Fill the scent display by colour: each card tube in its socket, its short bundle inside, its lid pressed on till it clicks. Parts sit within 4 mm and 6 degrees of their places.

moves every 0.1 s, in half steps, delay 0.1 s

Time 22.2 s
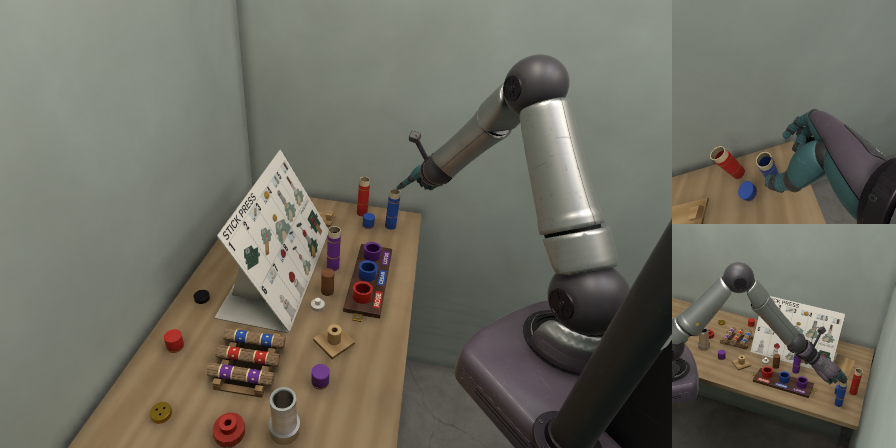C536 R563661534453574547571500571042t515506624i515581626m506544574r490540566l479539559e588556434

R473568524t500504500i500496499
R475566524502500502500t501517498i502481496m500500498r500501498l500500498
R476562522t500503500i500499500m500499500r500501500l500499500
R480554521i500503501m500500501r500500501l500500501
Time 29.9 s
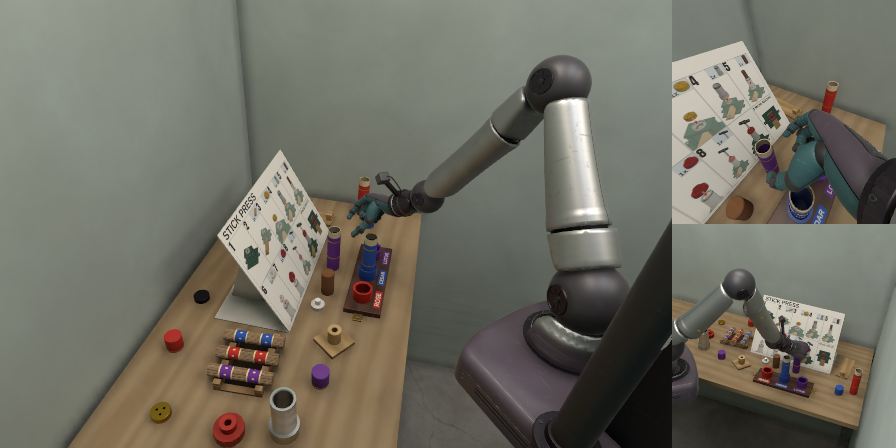C536 R520667490437577489484501599041t515508624i515585625m506543574r490540566l478539560e601558439

R481496525502464500500
R488494520502476500500
R494496511502486502500
hold
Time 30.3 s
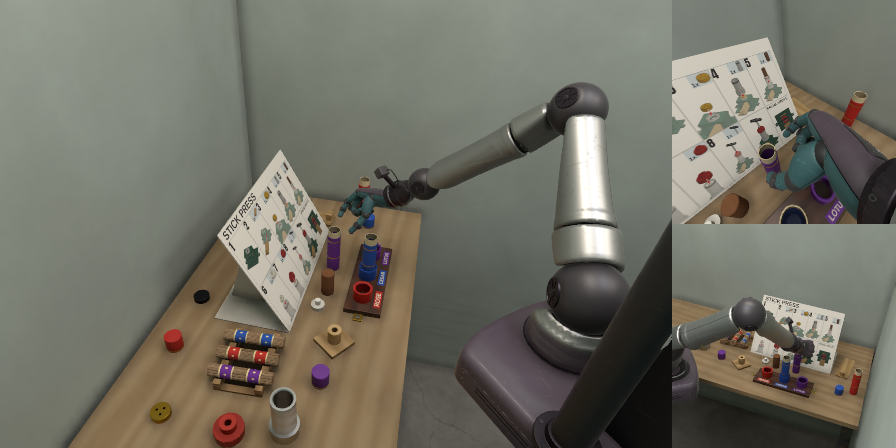C536 R517668494441577476463501593041t515508624i515585625m506543574r490540566l478539560e619572450

hold
hold
R500498498500500500500
hold
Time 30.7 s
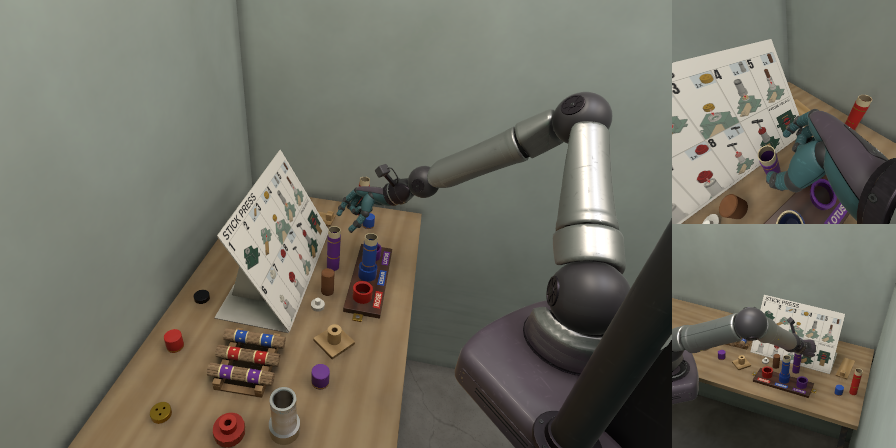C536 R517668494441577474460500592041t515508624i515585625m506543574r490540566l478539560e623576452

R496504497t500505500i500495500
R489516492
R478536488i500495500
R465558482t500504500i500495500
R465566482i500495500
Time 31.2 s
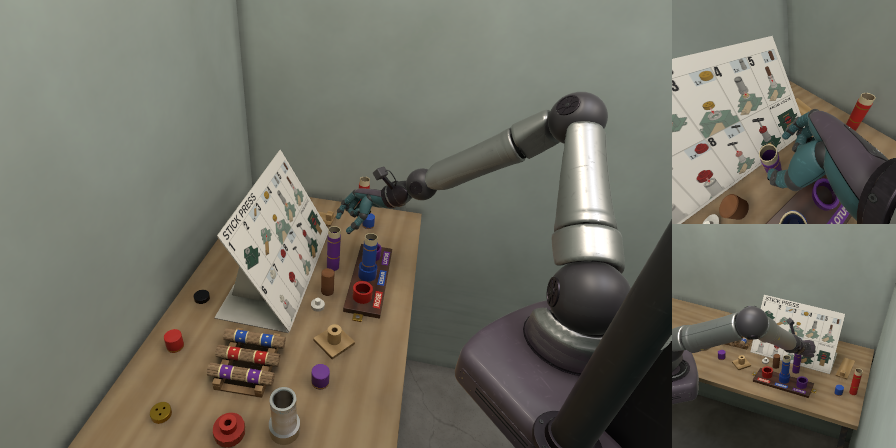C536 R515670493441577474460500592034t515513624i515580625m506543574r490540566l478539560e620576453

R474560485t500504500i500495500
R489542492t500504500i500495500
R496524497t500504500i500495500
Rt500504500i500495500
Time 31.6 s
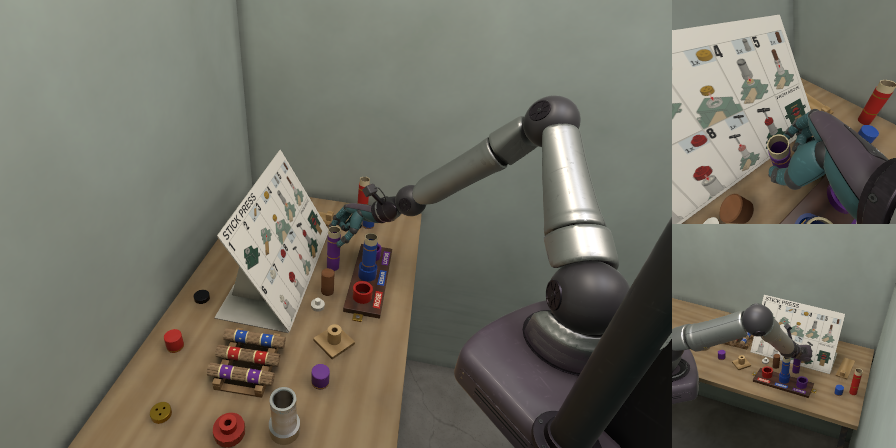C536 R510680491441577474460500592027t515517624i515574626m506543574r490540566l478539560e610580455

R500502498t500504500i500495500
Rt500504500i500495500
Rt499500500i500499500
Rt500504499i500495499l500500499
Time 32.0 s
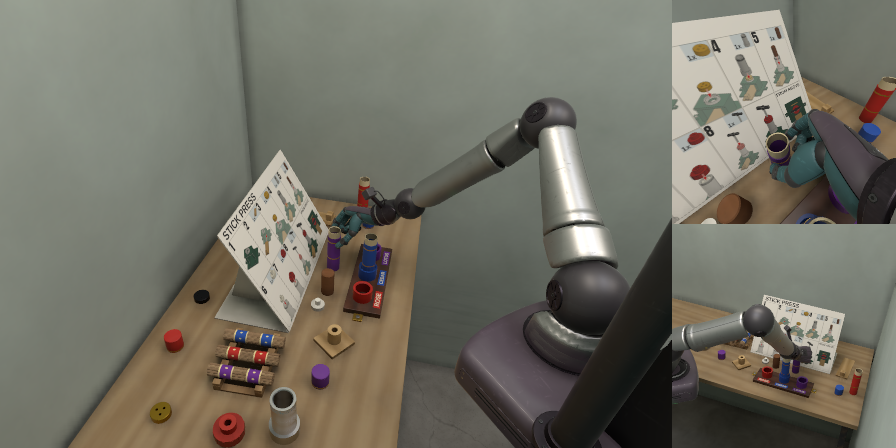C536 R510682491441577474460500592021t515521625i515569626m506543574r490540566l478539560e610580456

Rt501509498i501491497m500500497r500500497l501500498
Rt501512498i501488497l501500497
Rm500500497r500500497
R502496498t500512498m500500497r500500497l501501497
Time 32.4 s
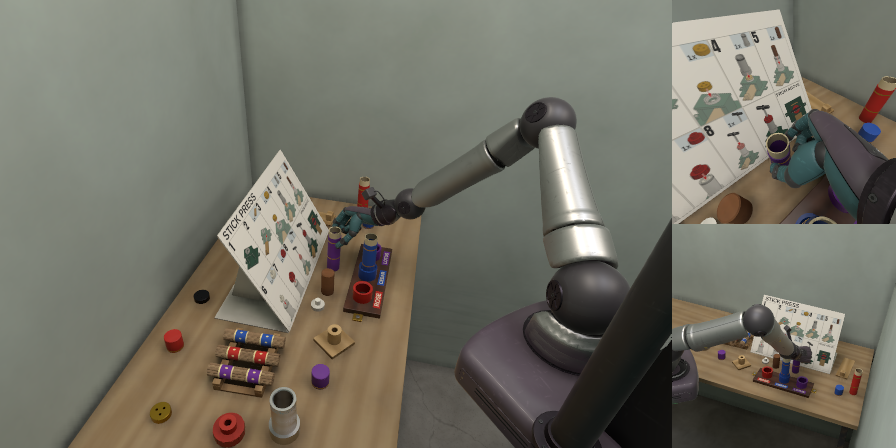C536 R510682491441577474460500592019t515522624i515567625m507544571r490540563l479539557e610580456

R504486499500502498500m500500497r500500497
R508470501500506498500m500500497r500500497l500500498
R525448506503514494500t502511498i502489497m500500497r500500497l500500498
R549432513503522492500
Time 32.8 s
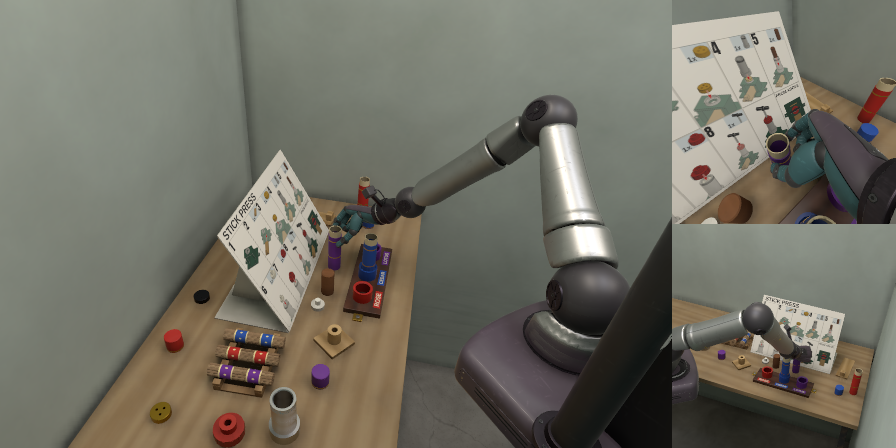C536 R510680491441577475461500592019t514522624i515567625m507544568r490540560l479540555e609578454

R572426519504526490500m500500497r500501498l500501498
R591430526504530489500
R600442530502532488500
R596458529502532488500t500512498m500501498r499501499l500501499
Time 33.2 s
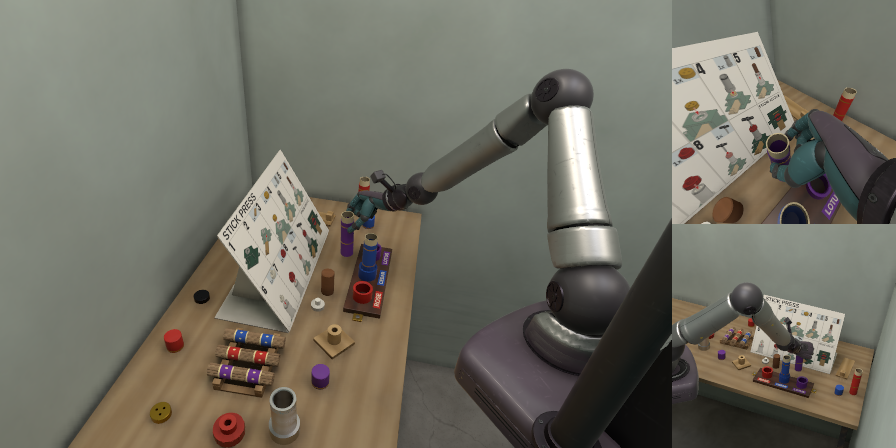C536 R520669495443580485474500597019t515522624i515567625m507544564r491541558l479540552e607562444

R573482521502526490500
R547502512501518494500
R523508506r500501499l500501499
R510506502500504498500
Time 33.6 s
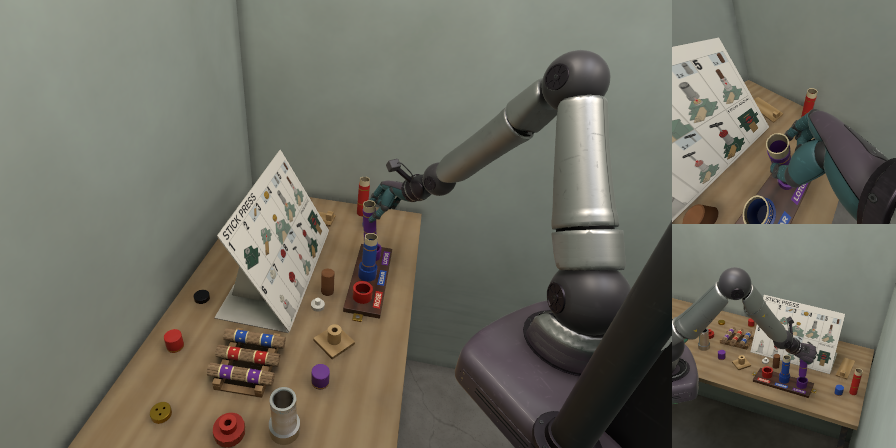C536 R534665499446584494490500599019t515522624i515567625m507545563r490542557l478541551e604554435

hold
hold
hold
R504504501498500500500
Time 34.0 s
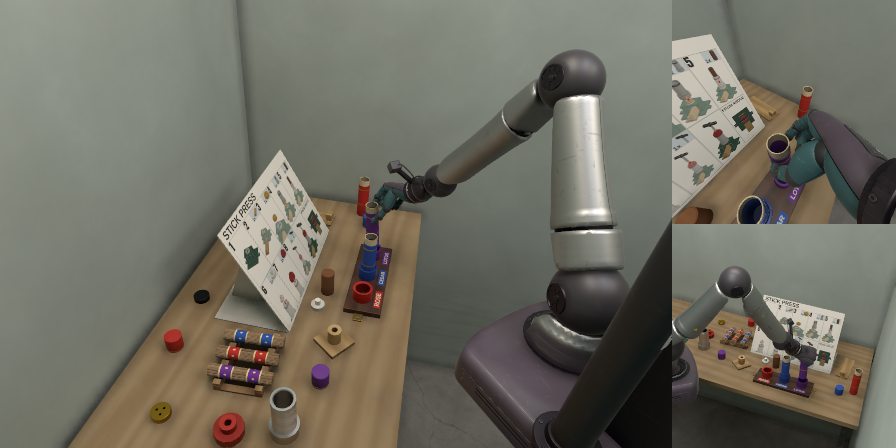C536 R535666499446584495492500600019t515522624i515567625m507545562r490542556l478542551e603553435

R508510503496500499500
R508516503
R504518503t502511498r500501500
R498518500
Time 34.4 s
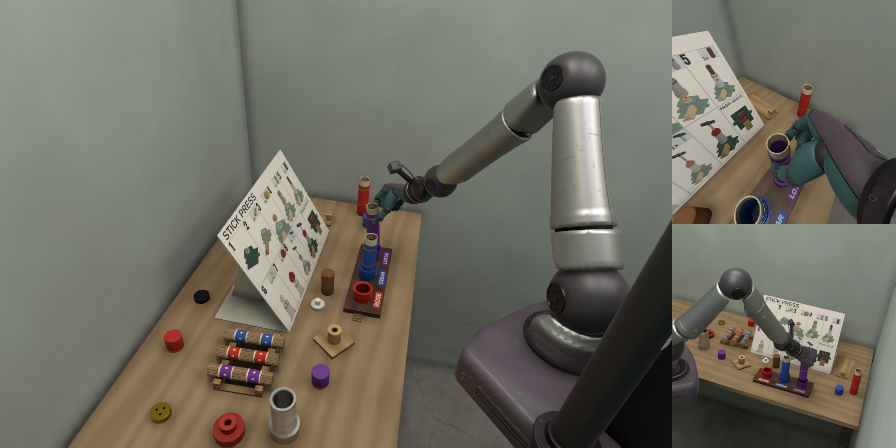C536 R535667500446584494492502600019t515522624i515567625m507545562r490542556l478542551e603555436

R496518497
R502518498499500506500
R510518500498500510500
R518524501497500516500
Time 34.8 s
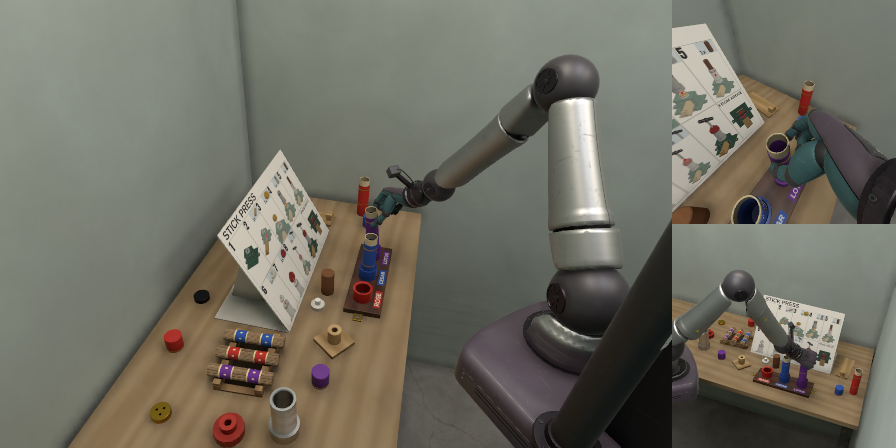C536 R535671500446584493491502600019t515522624i515567625m507545562r490543556l478542551e603557438

R520530500499500518500
R516532499500500514500
R511530498
R505520497499500504500
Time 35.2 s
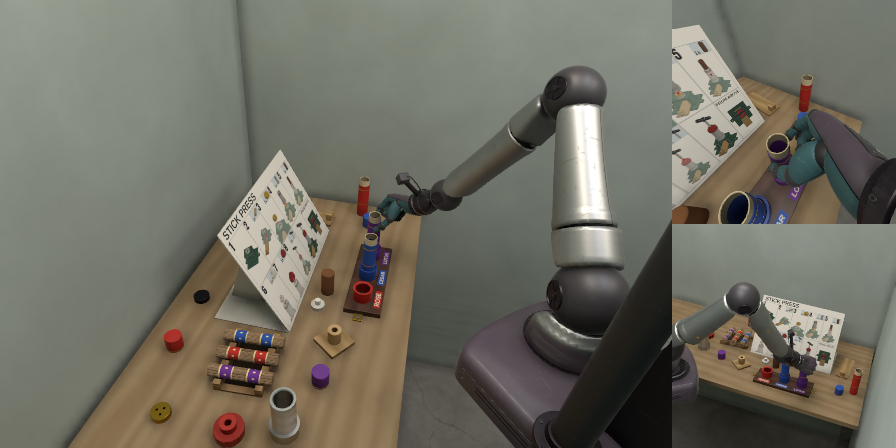C536 R538675500439579493491502600019t515522624i516567625m507545562r490543556l478542551e611563444

hold
R500502498
hold
hold
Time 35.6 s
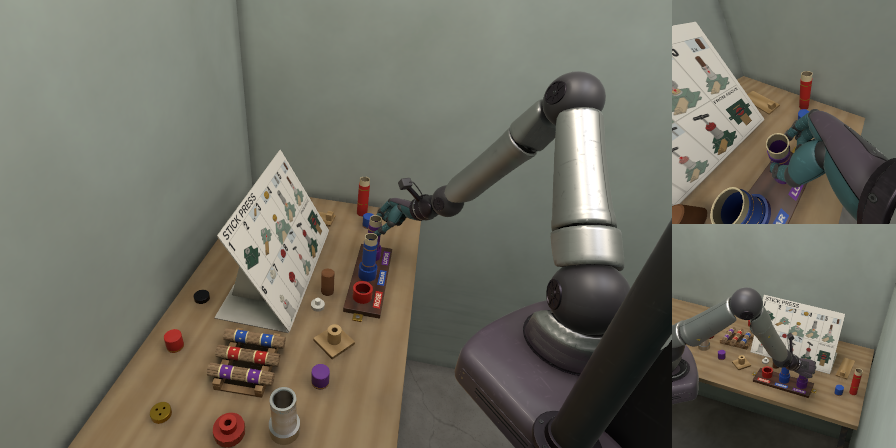C536 R538678500438578493491503600019t515522624i516567625m507545562r490543556l478542551e613565446

R500498498t501506499i501495499
R500494498t499500500i500500501
R500484498t500498500i500502500
R502468498500502500500t500496500i500503500
R502440500500508500500t501490500i500511500m500499503r500499502l500499501
R503414505502516502500t500487500i499516500m500499506r500500504l501497503
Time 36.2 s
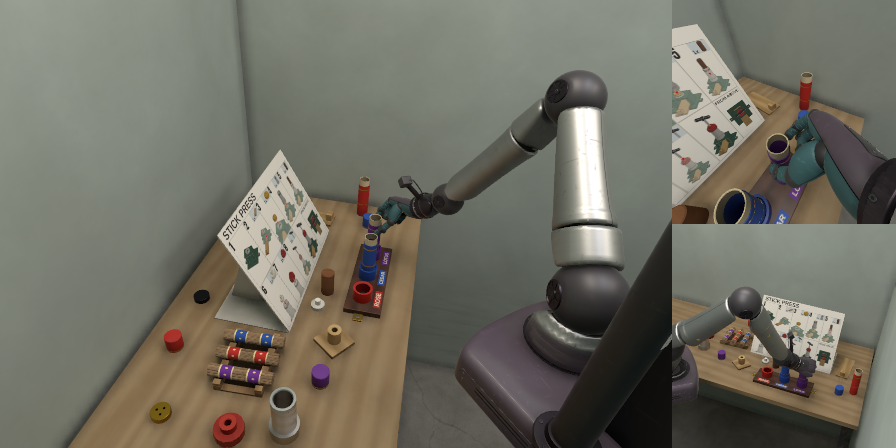C536 R538676500438578493492503600023t515519624i516570626m507545562r490543556l478542551e613564445

R503400519501526504500t500492500i500512500m500500506r500499504l500499504
R504400535501536504500m500500506r500497504l500499503
R506416558501542504500i500501500m500500506r500498504l501499505
R506436578503544505500r500499505
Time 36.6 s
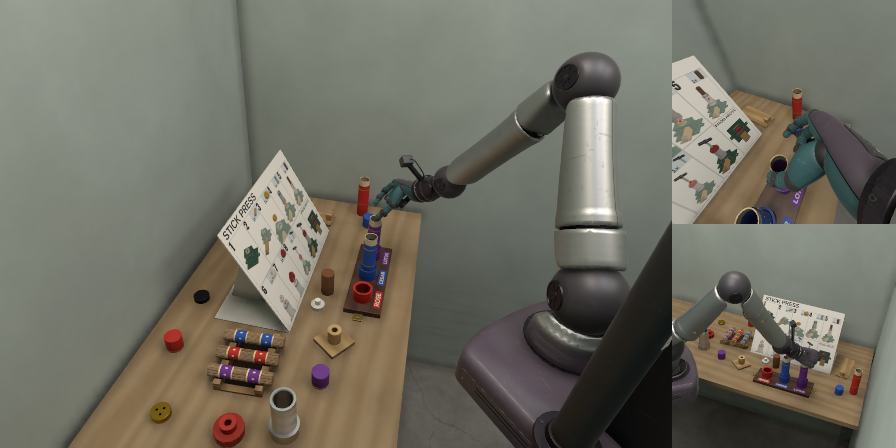C536 R538659505436577503508502600041t515509625i515585626m507544570r490540561l478540555e605551432

R509462599503544505500l501500504
R511482612503542505500
R511502620503542505500l500500501
R511516622503540505500
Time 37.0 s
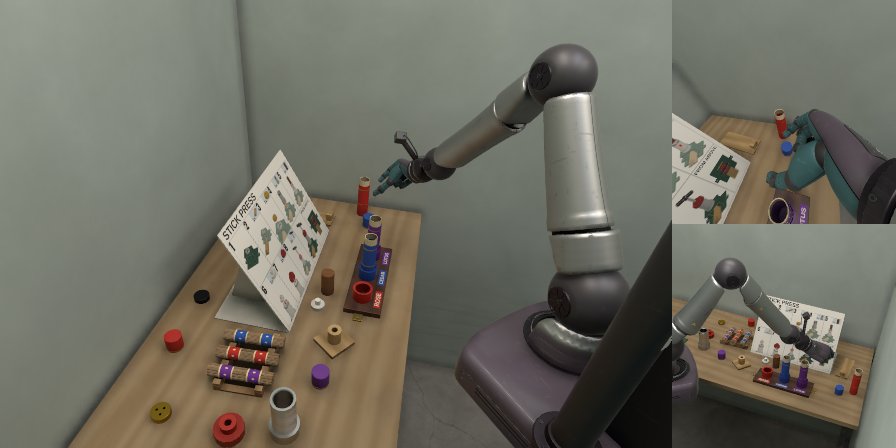C536 R540653519436575518529502596041t515509625i515585626m507544574r490540566l479539559e594551430

R507528619506540503500
R504540616506538503500
R498550605506536503500
R492558592504534503500
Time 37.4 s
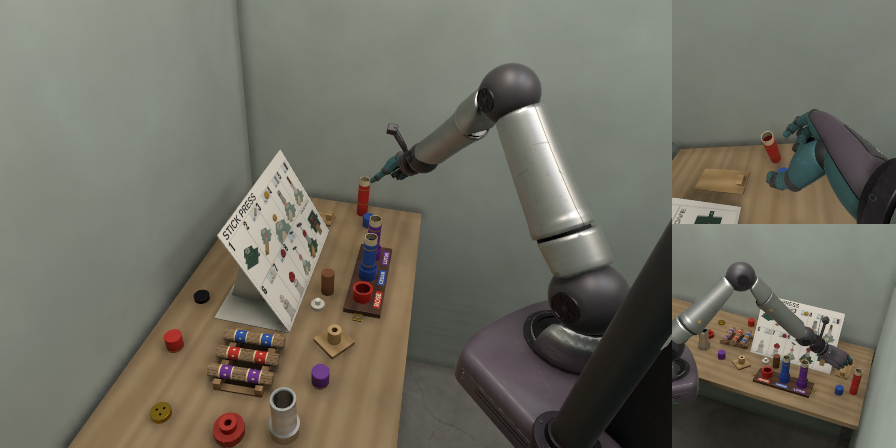C536 R541657540440573533550501587041t515509625i515585626m507544574r490540566l479539560e576561435

R487554563504526501500
R485542538504516501500
R491526517
R499512506502504500500
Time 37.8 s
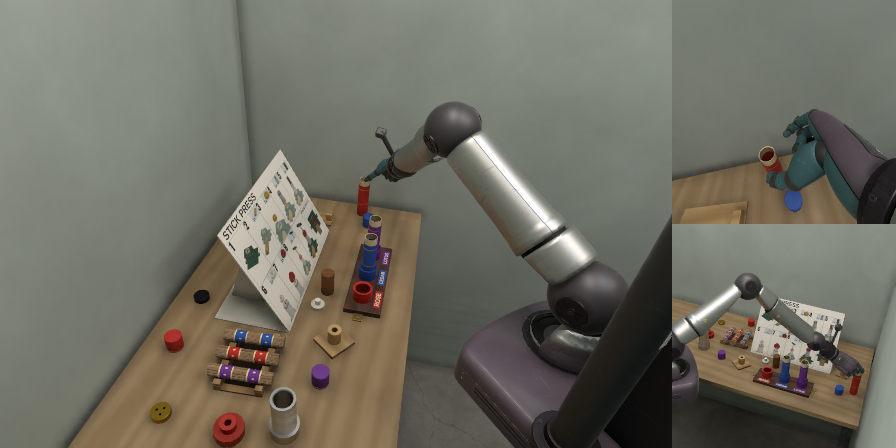C536 R539666553445572544563501578041t515509625i515585626m507544574r490540566l479539560e557579436

hold
R502502498
hold
hold
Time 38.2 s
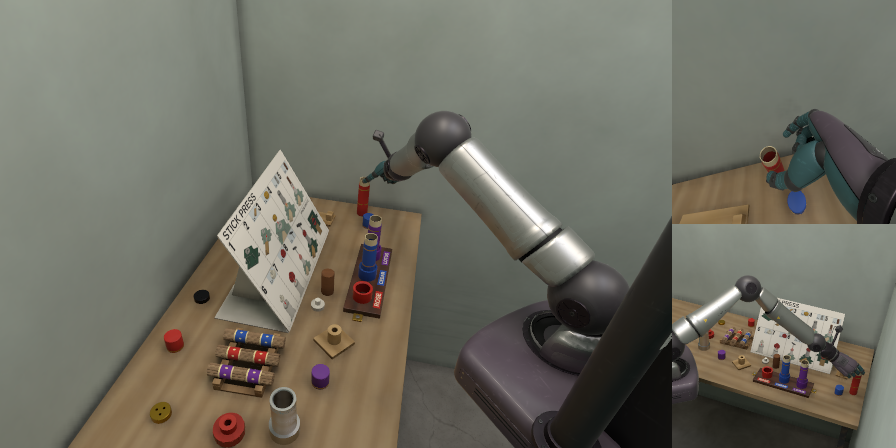C536 R539668554446571545564500577041t515509625i515585626m507544574r490540566l479539560e555582436

hold
hold
R506498501
hold
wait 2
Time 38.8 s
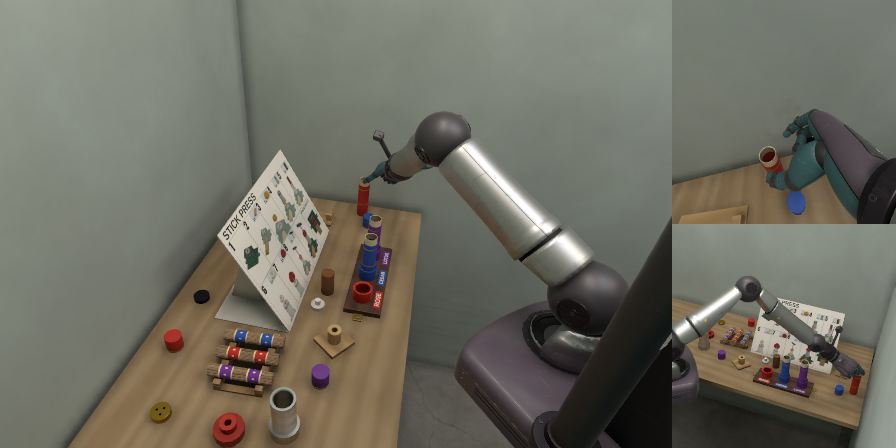C536 R539668554446571545564500577041t515509625i515585626m507544574r490540566l479539560e555582436

hold
R495510503t500504500i500496500
R488524510
R478548519t500504500i500496500
R473566526500502500500t500503500i500495500
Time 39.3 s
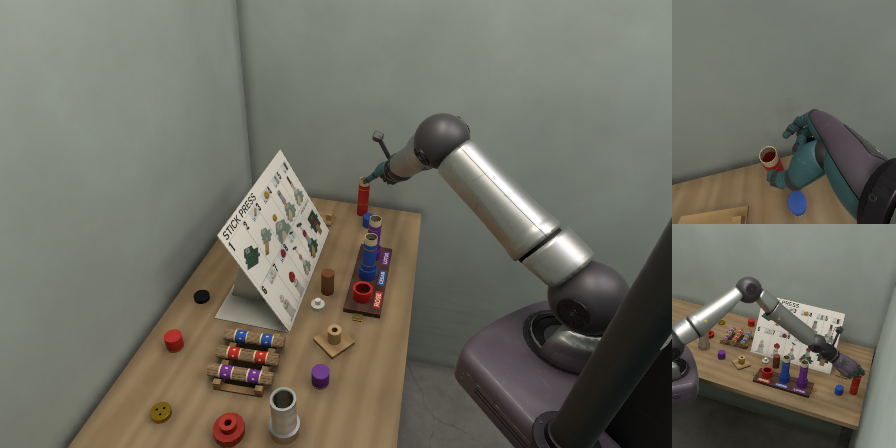C536 R538669555446571545564500577037t515511625i515582626m507544574r490540566l479539560e554584437

R476566520t500503500i500495500
R486556512t500503500i500495500
R495532503t500504500i500494500
R500514500500500500500t500504500i500494500
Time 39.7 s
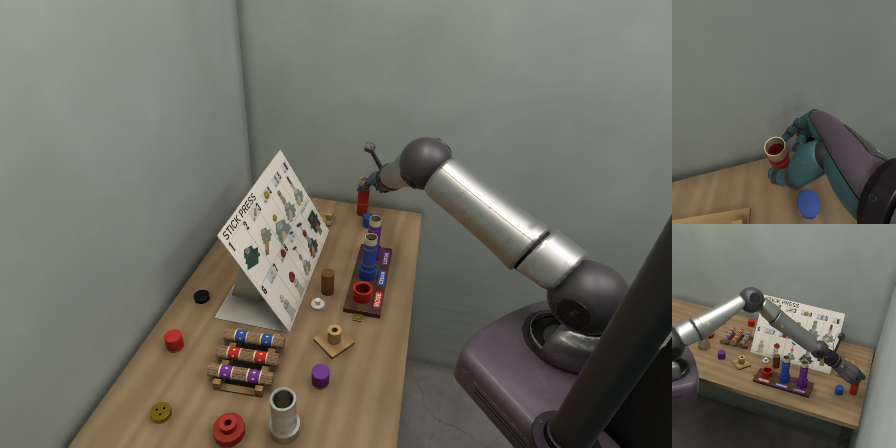C536 R534680559447571545565500576029t515515625i515575626m507544574r490540566l479539560e549598439

Rt500504500i500494500
Rt500504500i500494500
Rt500505500i500493500
Rt500505500i500493500
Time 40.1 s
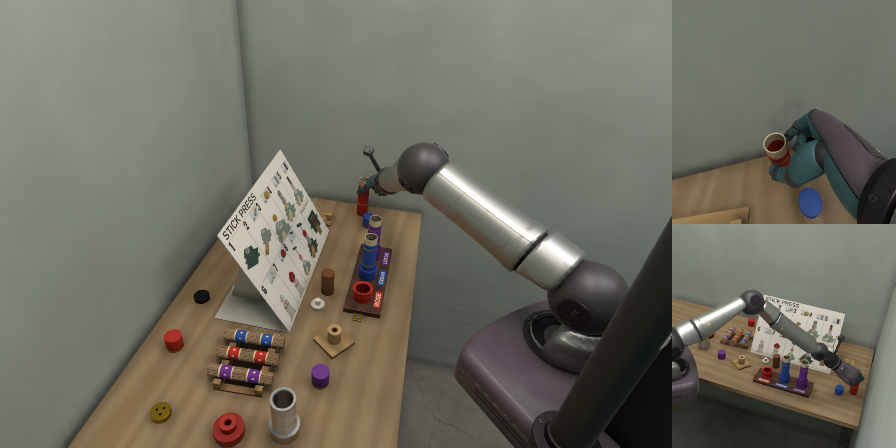C536 R534682559447572545565500576021t515520625i515568626m507544574r490540566l479539560e549598439

Rt500504499i500495498
Rt500508498i501492497m500500498r500500498l500500498
Rt501513497i502488496m500500497r500500497
Ri502489497m500500497r500500497l501500497
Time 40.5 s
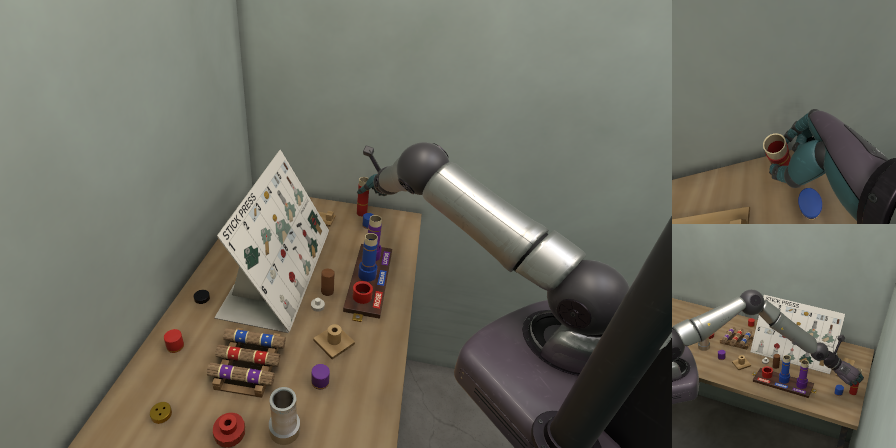C536 R534682559447572545565500576020t515520624i515566625m507544573r490540565l479539558e549598439

Ri502488497m500500497r500500497
Rm500500497r500500497l501501497
Rm500500497r500500497
hold
Rm500500497r500501497l500500498
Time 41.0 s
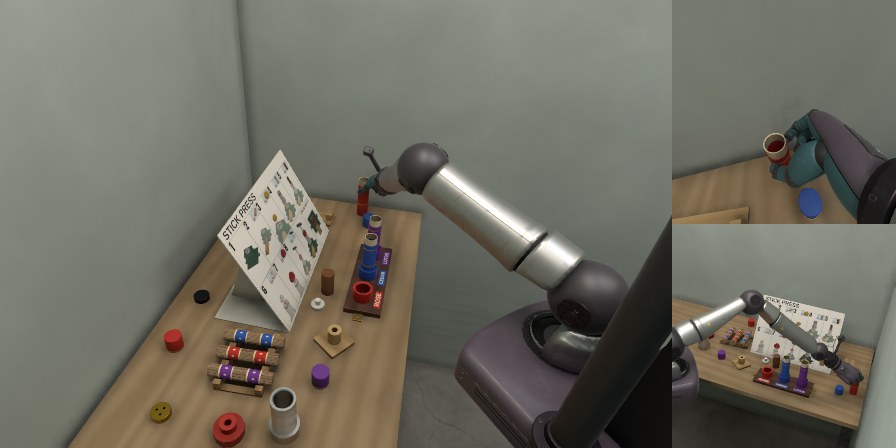C536 R534682559447572545565500576019t515521624i515566625m507544568r490540560l479540554e549598439

hold
Rm500500497l500500498
hold
Rm500501498r499501499l500501499
R501490496
R499478494
R493458481500498500500r500501499l500501499
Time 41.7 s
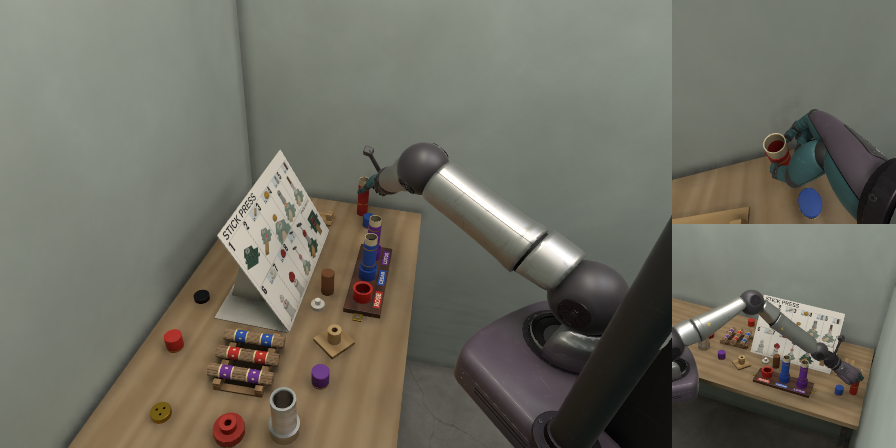C536 R534681559447572545565500576019t515521624i515566625m507545563r490542557l479541552e549598439

R483438456498498498500
R472432428
R462434404498496498500
R459442389498496498500
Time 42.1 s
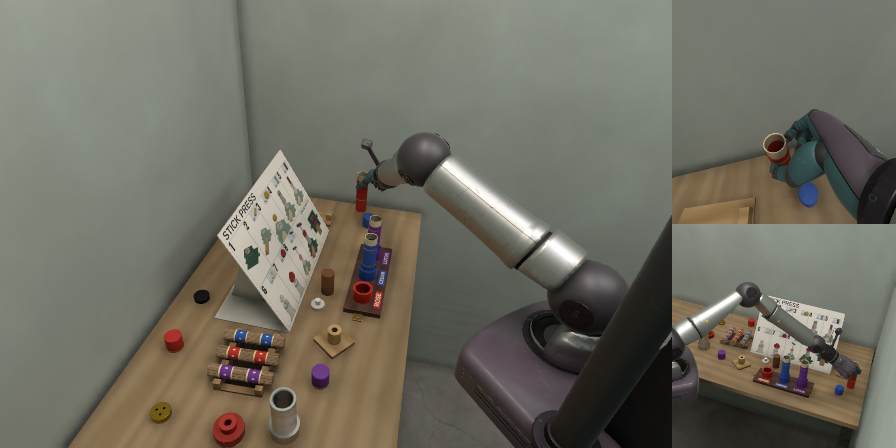C536 R531673553447572544564500577019t515521624i515566625m507545563r490542556l478542551e547590433

R460446383498496498500
R464448380498496498500
R469450379496496497500
R473448375
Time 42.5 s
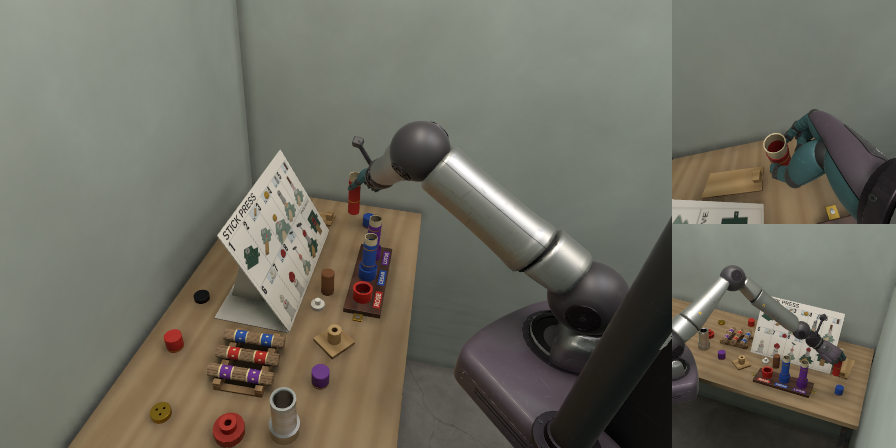C536 R524664534447573543562500578019t515521624i515566625m507545563r490542556l478542551e541578416

R478448374496498497500
R484446373498498498500
R490446374498496498500
R496446375498496498500
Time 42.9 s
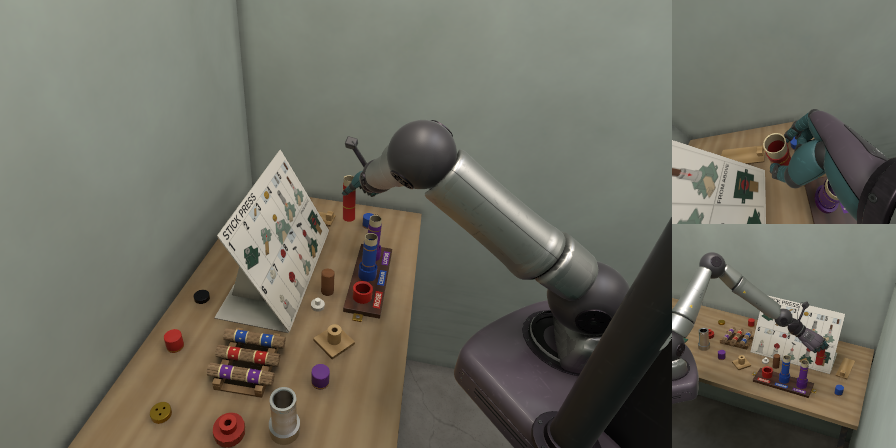C536 R520655513447575541561500579019t515521624i515566625m507545563r490542556l478542551e538570396

R501446376496496497500
R508444375497496495500
R514442376e538474365
R520442376498496498500e548476364
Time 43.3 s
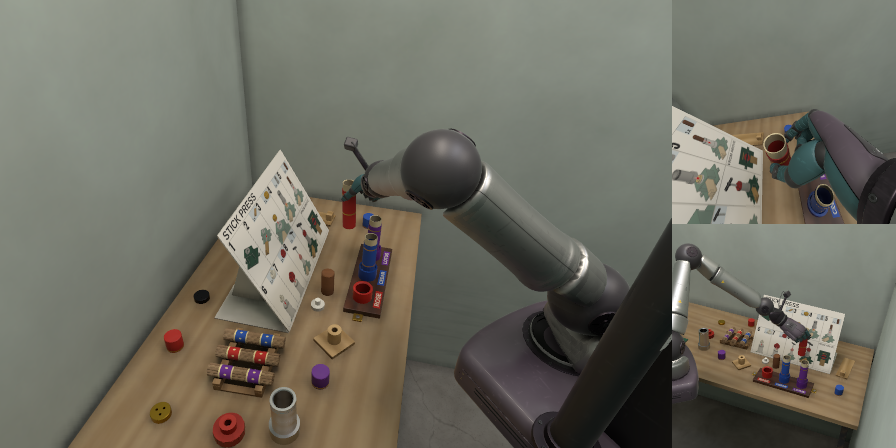C536 R519646492448576539559500581019t515521624i515566625m507545563r490542556l478542551e540564373

R525442379498496498500e558480366
R530462386496496497500e558490378
R531498396497496495500e548500401
R527544415497496495500e525508439
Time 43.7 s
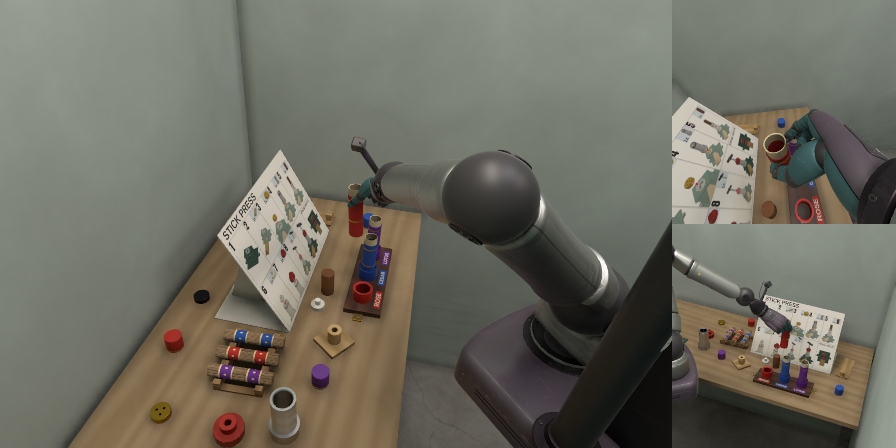C536 R522638472448577537557500582019t515521624i515566625m507545563r490542556l478542551e549560351

R520586443498496498500e495514483
R512614468498496498500
R509622485498496498500
R505608493
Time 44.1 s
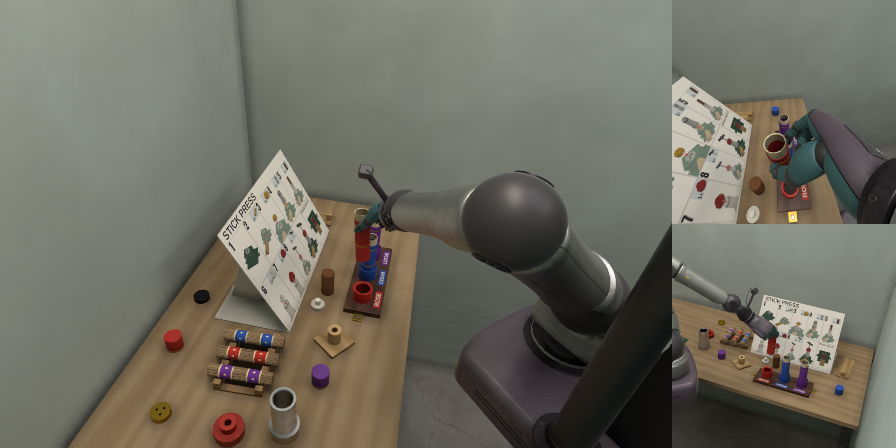C536 R526649460449579534556500583019t515521624i515566625m507545563r490542556l478542551e550562345

R505582495
R505552497
R504526499
hold
